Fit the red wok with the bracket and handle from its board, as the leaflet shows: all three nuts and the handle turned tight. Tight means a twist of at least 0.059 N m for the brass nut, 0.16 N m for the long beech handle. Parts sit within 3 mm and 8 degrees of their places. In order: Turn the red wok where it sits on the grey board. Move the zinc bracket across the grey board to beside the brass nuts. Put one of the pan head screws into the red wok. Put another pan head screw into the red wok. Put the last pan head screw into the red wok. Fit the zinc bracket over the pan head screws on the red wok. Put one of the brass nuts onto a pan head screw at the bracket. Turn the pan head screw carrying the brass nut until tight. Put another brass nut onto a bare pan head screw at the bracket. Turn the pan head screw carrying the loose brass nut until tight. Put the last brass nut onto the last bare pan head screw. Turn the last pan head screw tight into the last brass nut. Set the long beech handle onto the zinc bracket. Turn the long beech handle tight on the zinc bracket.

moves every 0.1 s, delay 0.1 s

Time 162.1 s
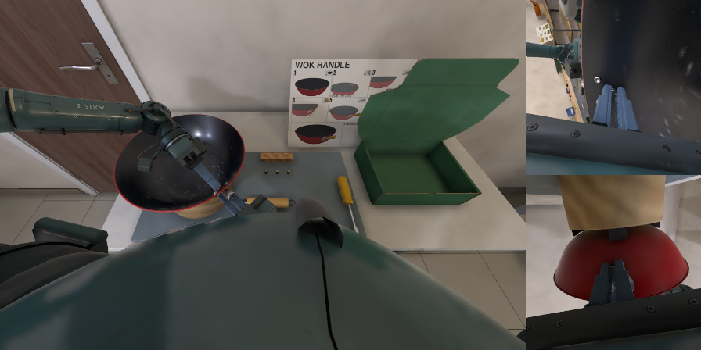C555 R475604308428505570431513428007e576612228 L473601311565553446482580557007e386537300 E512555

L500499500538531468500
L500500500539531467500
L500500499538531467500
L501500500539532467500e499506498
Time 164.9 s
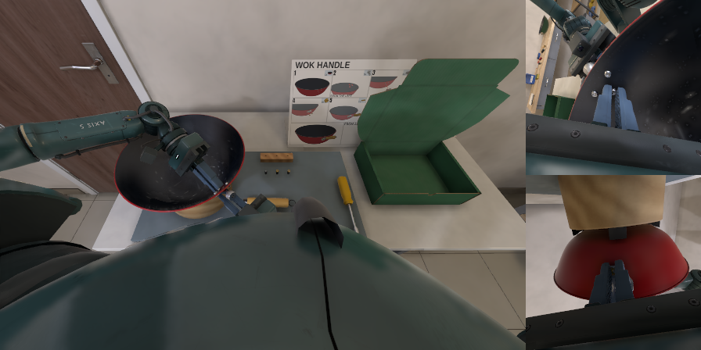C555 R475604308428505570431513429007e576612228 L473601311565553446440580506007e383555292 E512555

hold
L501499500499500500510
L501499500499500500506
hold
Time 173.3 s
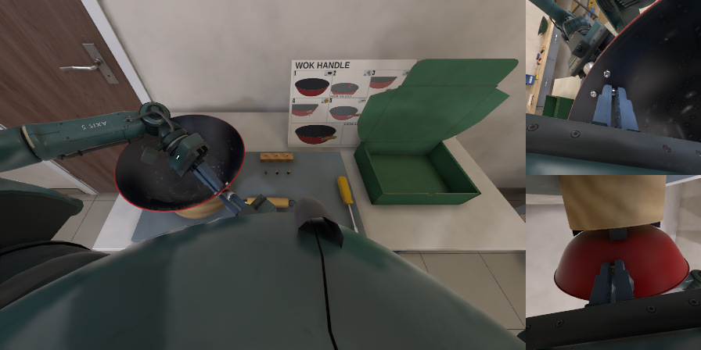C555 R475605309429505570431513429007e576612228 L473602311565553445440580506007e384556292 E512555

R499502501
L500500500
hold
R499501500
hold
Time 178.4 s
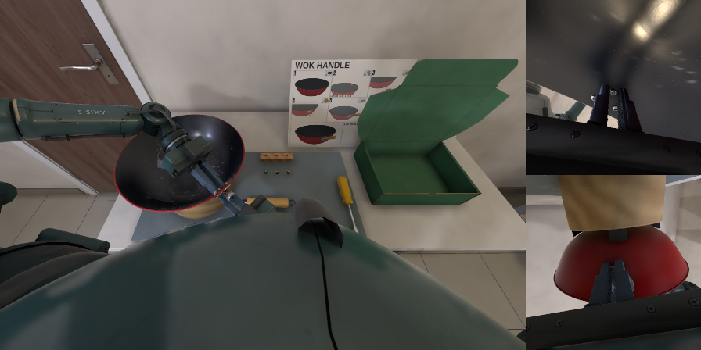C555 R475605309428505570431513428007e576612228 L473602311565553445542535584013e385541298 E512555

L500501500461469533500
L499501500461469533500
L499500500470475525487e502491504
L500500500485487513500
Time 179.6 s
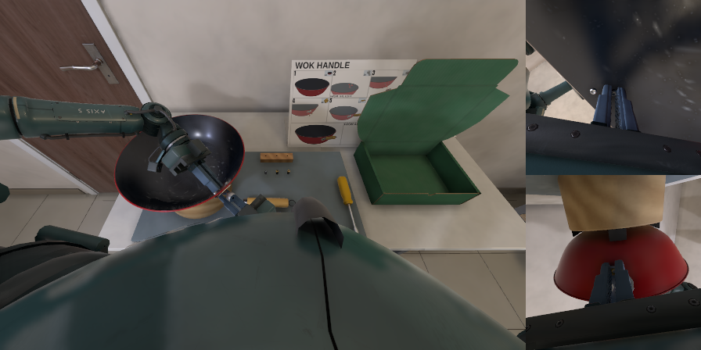C555 R475605309428505570431513428007e576612228 L473602311565553445530549582007e385540299 E512555

L501500500539532467500
L501500500539531467500e499505498
L501500500539531467500
L501500500539531466500
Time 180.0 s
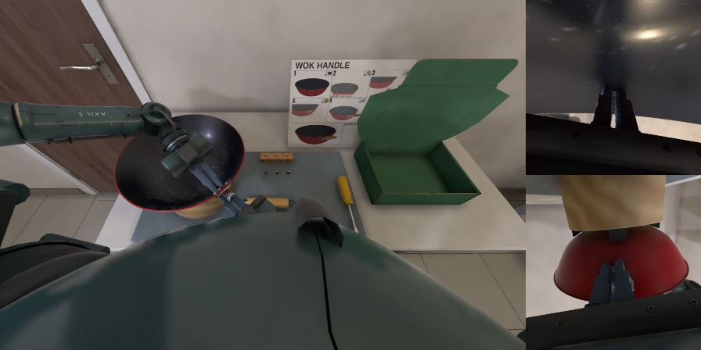C555 R475605309428505570431513428007e576612228 L473602311565553445573477564007e385544298 E512555

L501500500539532466500
L501500500539531466500
L501500500539530467500
L501500500540531466500e499503498
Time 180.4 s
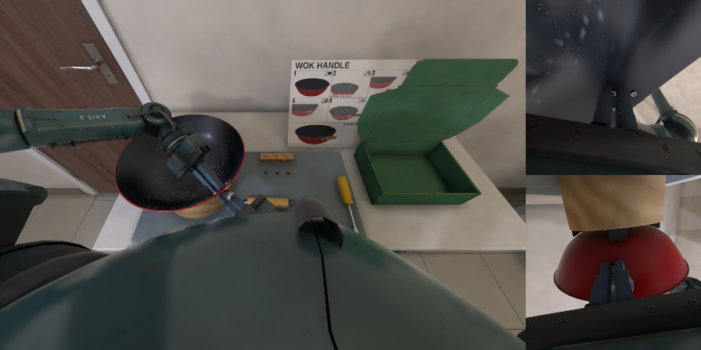C555 R475605309428505570431513428007e576612228 L473602311565553445563422499007e384547296 E512555

L501500500539531467500
L501500500539532467500
L501500500539532466500
L501500500538531467500
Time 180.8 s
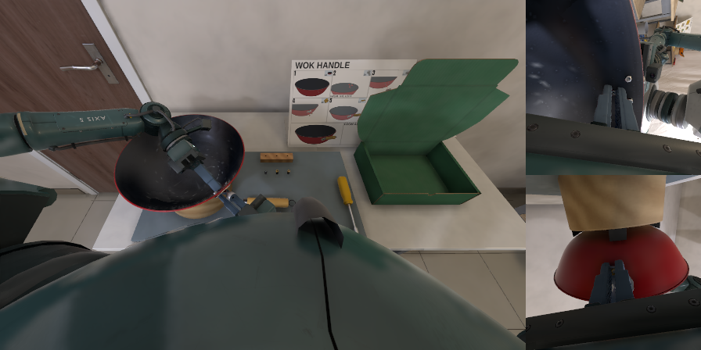C555 R475605309428505570431513428007e576612228 L473602311564553445506425434007e384549295 E512555

L501500500539531467500
L501500500539531467500
L501500500538531467500e500504499
L501500500539532466500
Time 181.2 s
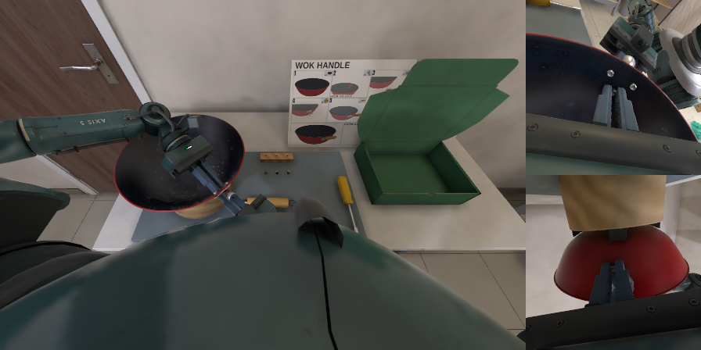C555 R475605309429505570431513429007e576612228 L473602311565553445445483418007e384552294 E512555

L501500500539531467500
L501500500539531467500
L501500500538531467500
L501500500538531467500
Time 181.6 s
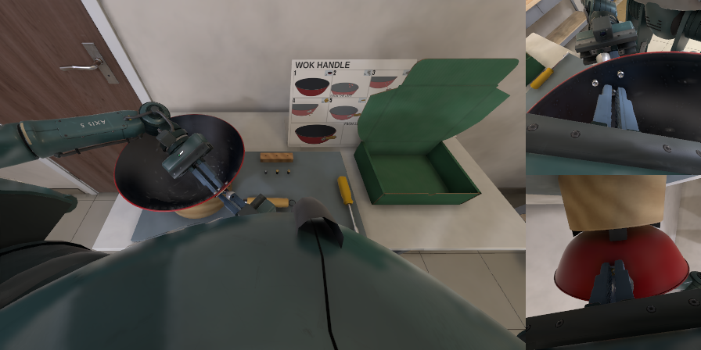C555 R475605309429505570431513429007e576612228 L473602311565553445424553462007e383554293 E512555

L501500500531524474500e500502499
L501500500515512487500
L502500500504503496500
hold
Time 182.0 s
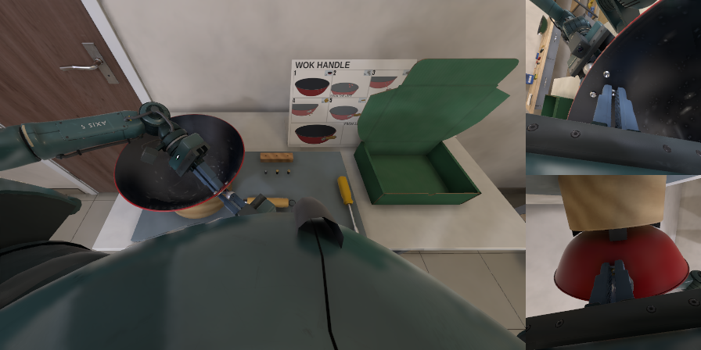C555 R475605309429505570431513429007e576612228 L473602311564553445440579506007e383555293 E512555

hold
L500500500500500500500
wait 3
L500500500500500500510
L500500500500500500506
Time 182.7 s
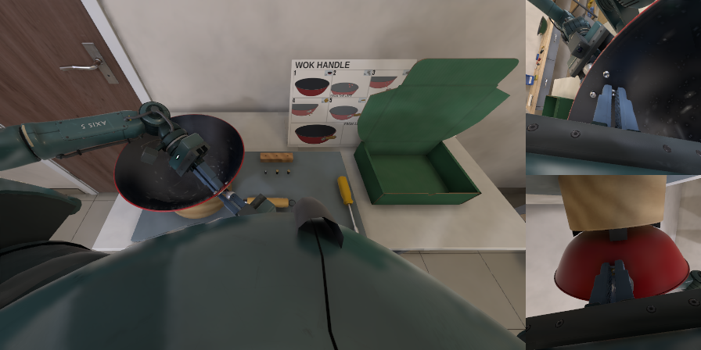C555 R475604309429505570431513429007e576612228 L473602311564553445440579507007e383555293 E512555

L500500500498499501500
L500500500486489510500
L500500500471477523500
L500500500463470531500
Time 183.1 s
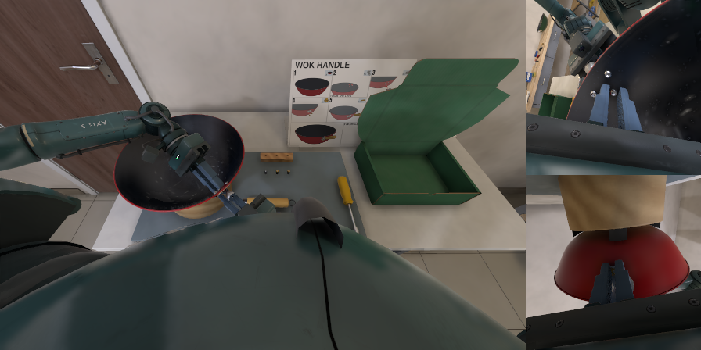C555 R475605309428505570431513429007e576612228 L473602311565553445435576497013e383555293 E512555

L500500500461469533500
L500500500461469533500
L500500501461468533500
L500500500461469533500e500492503
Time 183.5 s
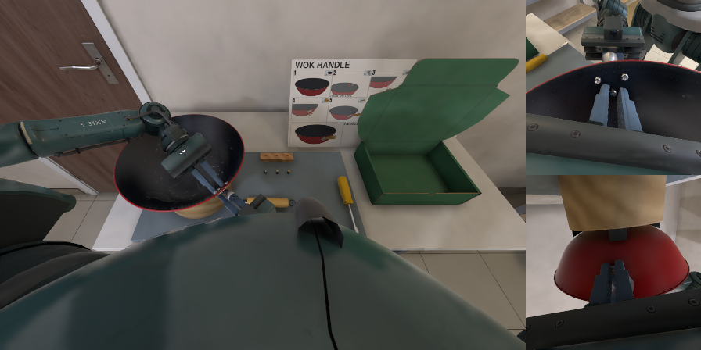C555 R475605309428505570431513429007e576612228 L473602311565553445427521434013e383553294 E512555

L499500500461469532500
L500500501461468532500
L500500500461469532500
L500500500461469533500
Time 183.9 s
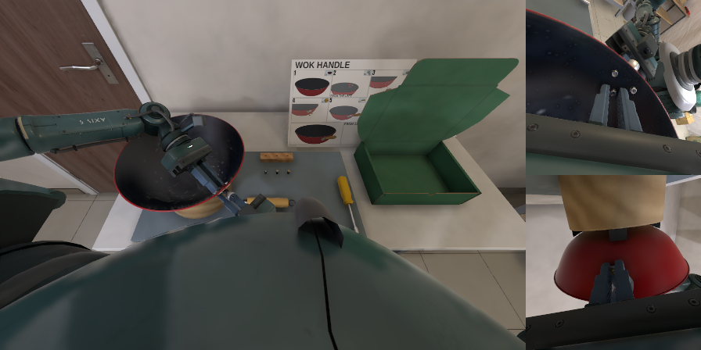C555 R475605309428505570431513429007e576612228 L473602311565553446472450418013e383550294 E512555

L499501500461469533500
L500500500461469533500e502493504
L500500500461469533500
L500500500461469533500
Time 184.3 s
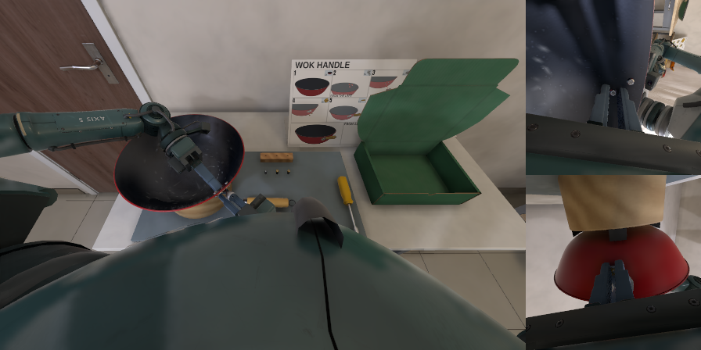C555 R475605309428505570431513429007e576612228 L473602311565553445537415463013e384548296 E512555

L499501500461469533500
L499500500461469533500
L500500500461469533500e501492503
L500500500461469533500
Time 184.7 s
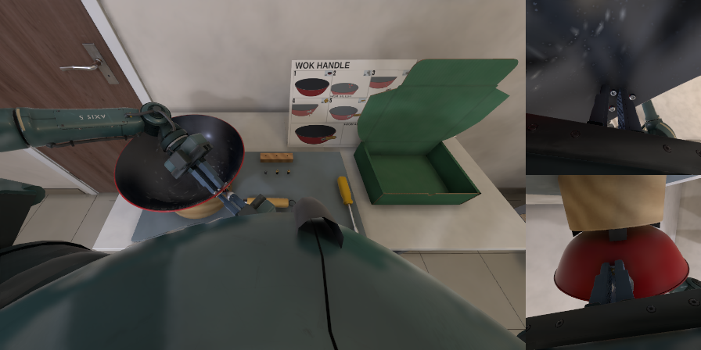C555 R475605309428505570431513428007e576612228 L473602311565553445575443534013e384546296 E512555

L500500501461468533500
L500500500462469532500
L500500500461469533500e502491504
L500501500461469533500
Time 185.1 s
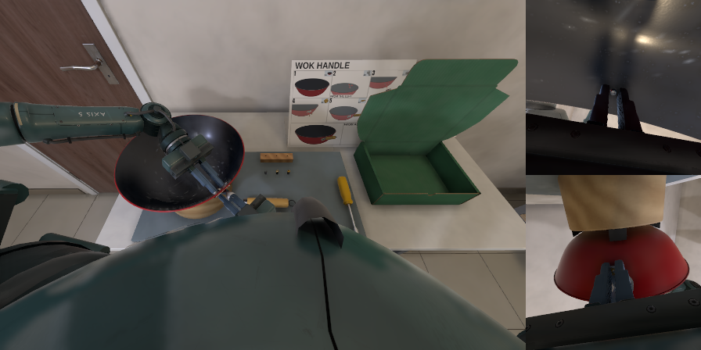C555 R475605309428505570431513428007e576612228 L473602311565553445557513581013e385543298 E512555

L500501500461469533500
L500501499461469533500
L499501499462470532487
L499501499474479522500
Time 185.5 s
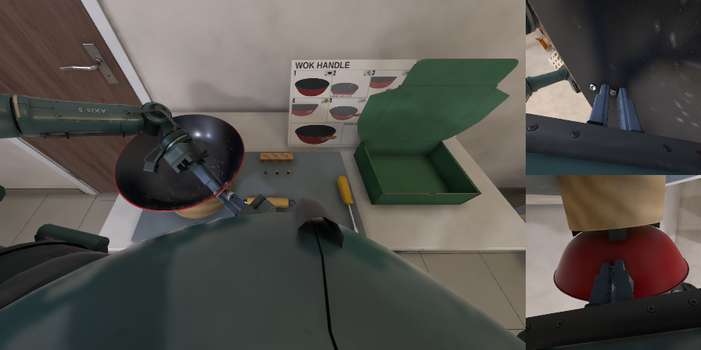C555 R475605309428505570431513428007e576612228 L473602311565553445498573568013e386539299 E512555

L500500500489491509500
hold
L500500500501501499500
L500500500513511489500
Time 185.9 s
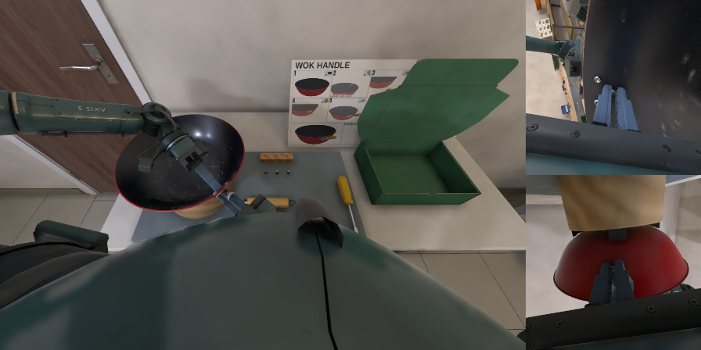C555 R475605309428505570431513428007e576612228 L473602311565553445471584546007e386538300 E512555

L500500500528523476500e499503499
L501500500536529469500
L501500500539531467500
L501500500539531467500
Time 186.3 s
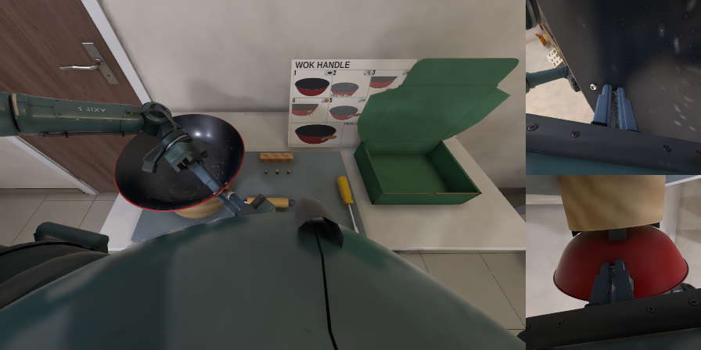C555 R475604309428505570431513428007e576612228 L473602311565553445511565575007e386539299 E512555

L501500500539531467500
L501500500538531467500
L501500500539531467500
L501500500539531467500
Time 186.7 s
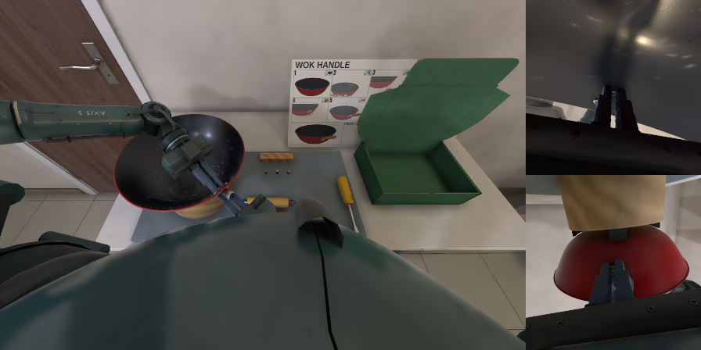C555 R475604309428505570431513428007e576612228 L473602311565553445565499576007e385543298 E512555

L501500500539531467500e499504498
L501500500538531467500
L501500500539531466500
L501500500539531466500
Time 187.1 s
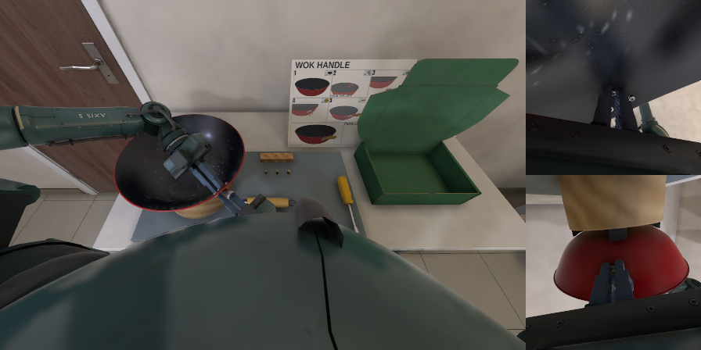C555 R475605309428505570431513428007e576612228 L473602311564553445572434521007e384546297 E512555

L501500500539531467500
L501500500539531467500
L501500500539531466500e500504499
L501500499539531466500
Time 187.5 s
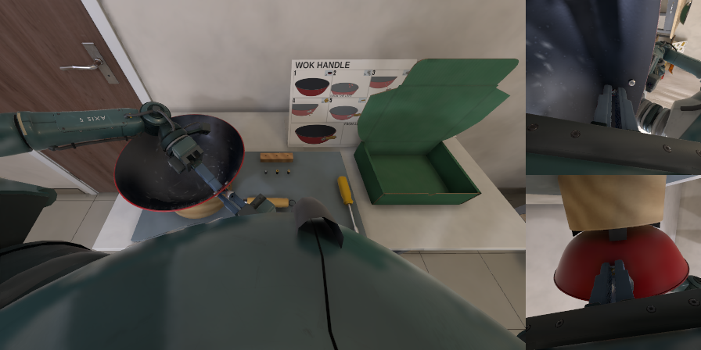C555 R475604309428505570431513429007e576612228 L473602311565553445526417450007e384549295 E512555

L501500500538531467500
L501500500539532467500
L501500500539532467500
L501500499539531467500
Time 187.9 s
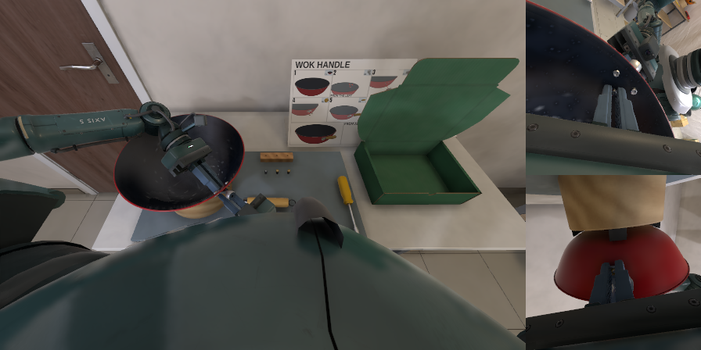C555 R475604309429505570431513429007e576612228 L473602311565553445461461416007e384551294 E512555

L501500499539531467500
L501500499539531467500e500504498
L501500500539532467500
L501500500539532467500
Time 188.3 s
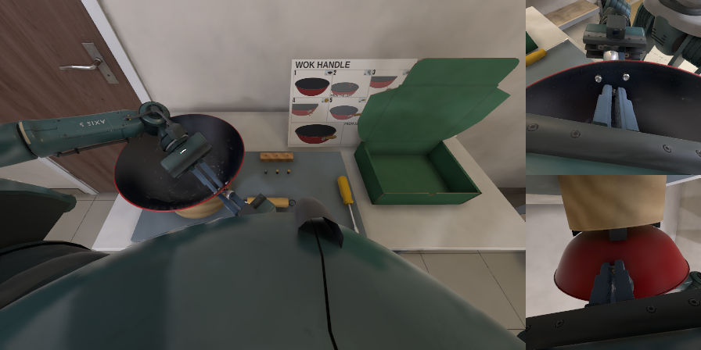C555 R475604309428505570431513429007e576612228 L473602311565553446425534444007e383553293 E512555

L502500500538531467500
L501500500525520478500
L501500499510508491500
hold
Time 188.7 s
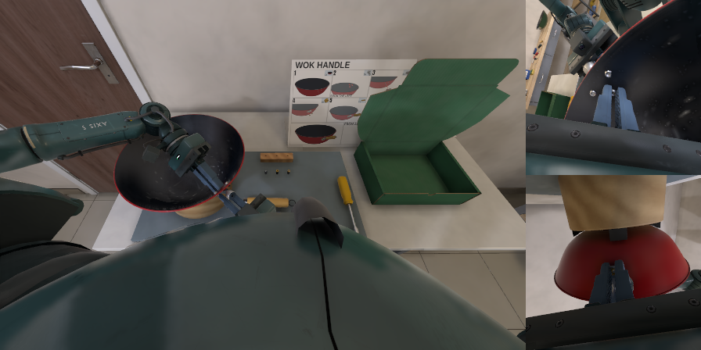C555 R475604309429505570431513429007e576612228 L473602311565553445438579503007e384556292 E512555

L501500499500500499500
hold
hold
hold
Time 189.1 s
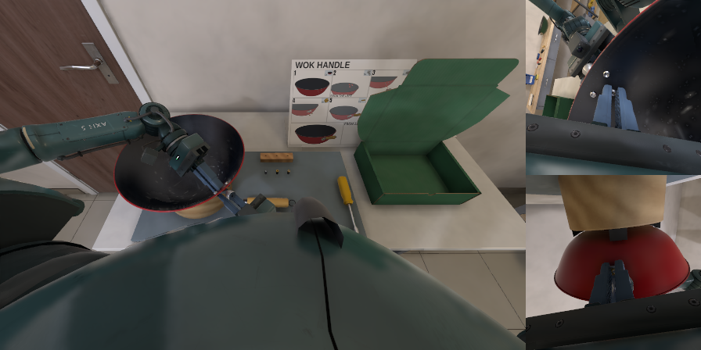C555 R475604309429505570431513429007e576612228 L473602311565553446440580506007e383556292 E512555

Re504499506
Re508497513
Re511495518
Re512493521
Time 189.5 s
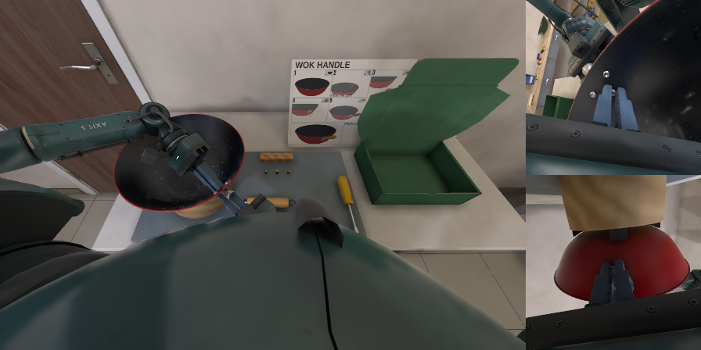C555 R475604309429505570431513429007e578611230 L473602311565553445440580506007e383556292 E512555

Re512493522 L501500500499500500510
R500501500501501498500 L501500500499500500506e500496502
R500501500503503496500e499500504 L501500500499499500500e500497502
R500501501506505495500 L499500500488490510500
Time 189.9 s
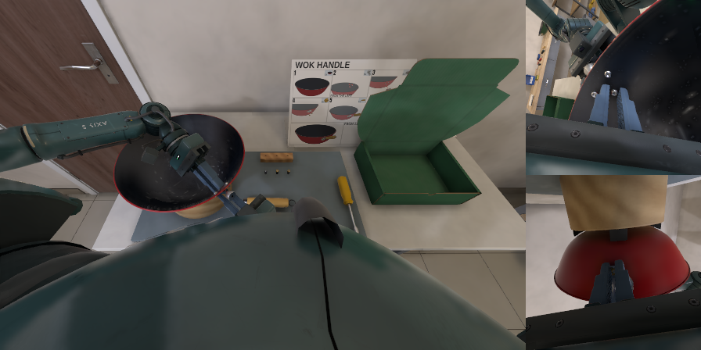C555 R475605309430506571430515430007e581609237 L473602311565553445440580506013e384555293 E512555

R500501500508506494500 L499500500473478523500
R500501500508506493500e492503494 L499500500463471531500
R500501500506505494500 L499500501461469532500
R500501500504502496500 L500500501461469532500
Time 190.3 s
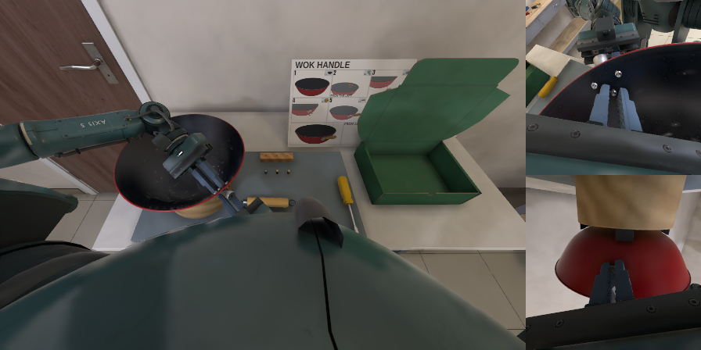C555 R475604309437503577426529439007e578611234 L473602311565553445424548456013e383554293 E512555

L500500500461469532500
R500501500500500499500 L500500500461469533500
L499500500461469533500
L500500500461469533500e500491503
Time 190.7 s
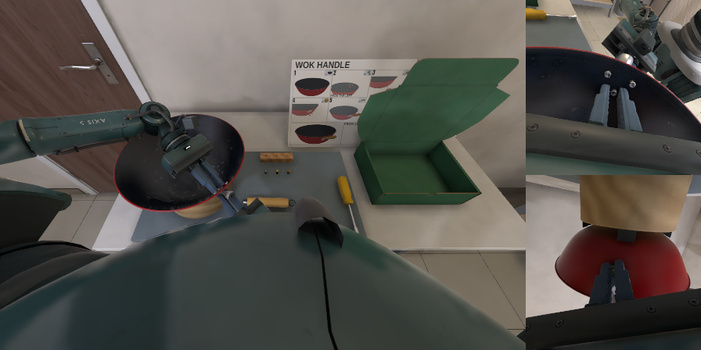C555 R475604309438503578426532440007e577611234 L473602311565553445449476417013e383552294 E512555

L500500500461469533500
L500500501461469533500
L500500500461469533500
L500500500461469533500
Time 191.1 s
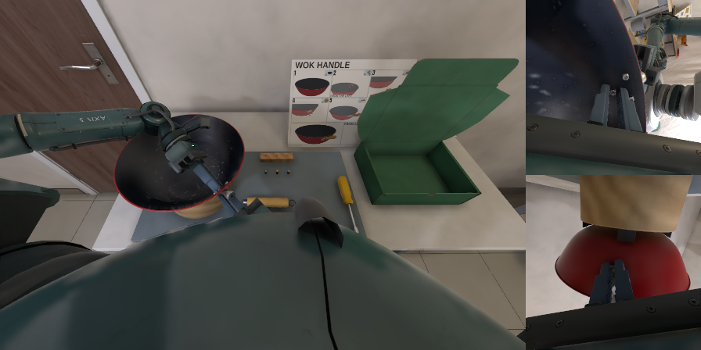C555 R475604309438503578426532440007e577611234 L473602311565553445512422439013e384549295 E512555

L500500500461468533500
L500500500461468533500
L499500500461469533500e501492503
Re501499503 L499500500461469533500
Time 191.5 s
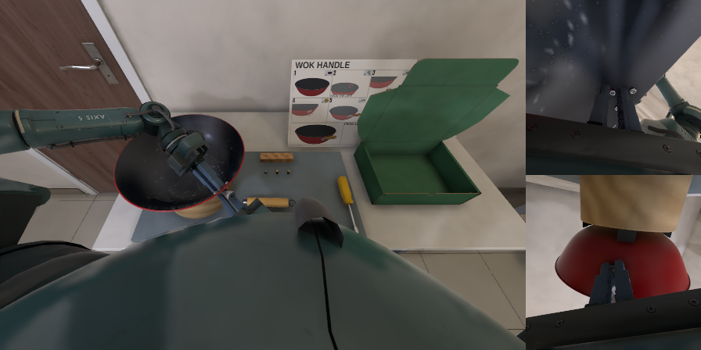C555 R475604309438503578426532440007e577611234 L473602311565553445566425506013e384547296 E512555

L500500501461468533500
L500500500461469532500
L500501500461469532500
L500501500461469533500
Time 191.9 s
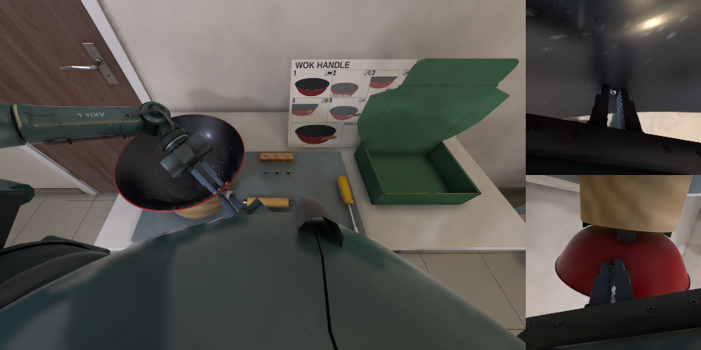C555 R475604309438503578426532440007e577611234 L473602311565552445571483568013e384544297 E512555

L500500500461469533500e503490505
L500500500461469533500
L500500500461469533500
L499500500461469533500
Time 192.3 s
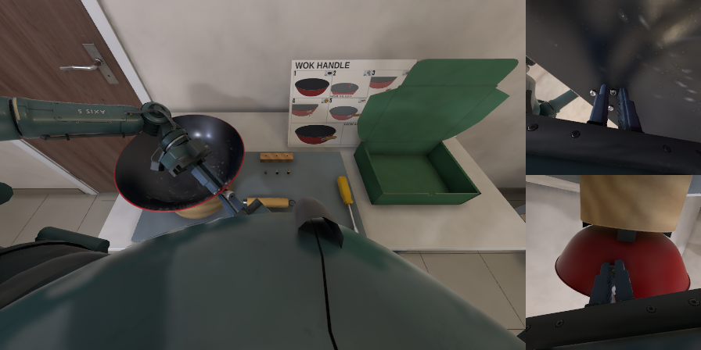C555 R475605309438503578426532440007e577611234 L473602311565553445524554581013e385541299 E512555

L499500500461469533500
L500500500473478523500
L500500500488490510500
hold
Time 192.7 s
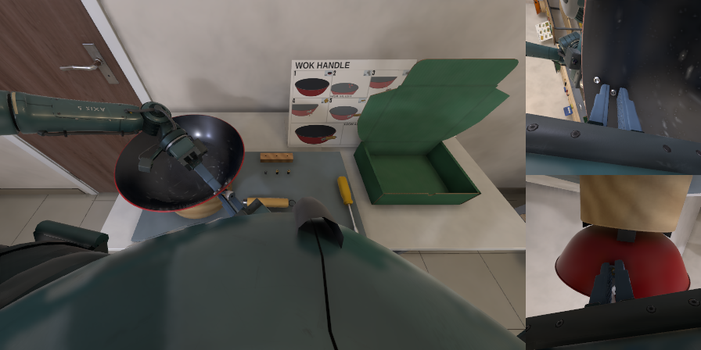C555 R475605309438503578426532440007e577611234 L473602311565553445472583547013e386538300 E512555

hold
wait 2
L501501500
hold
L501501499
